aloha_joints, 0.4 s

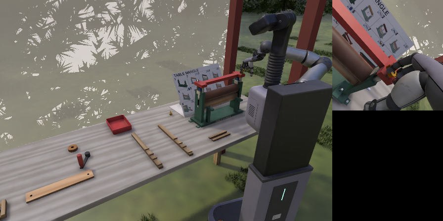R joints 133 66 79 124 -86 -75 45, 433 -133 299, 2 2 -100, 97 26 3, 44, tips 13 -1 105, 12 75 105, 6 36 62, -8 34 55. Torso joints 707. Base. Camera -744 688 771, 85 -22 -47, -26 -96 -3
[2.317, 1.146, 1.375, 2.160, -1.507, -1.313, 0.794, 0.54, 0.013, -0.001, 0.105, 0.012, 0.075, 0.105, 0.006, 0.036, 0.062, -0.008, 0.034, 0.055, 0.707, 0.000, 0.000, 0.000]

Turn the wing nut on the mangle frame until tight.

[2.285, 1.098, 1.348, 2.046, -1.520, -1.269, 0.726, 0.55, 0.013, 0.000, 0.105, 0.014, 0.078, 0.106, 0.006, 0.036, 0.063, -0.008, 0.034, 0.055, 0.707, 0.000, 0.000, 0.000]
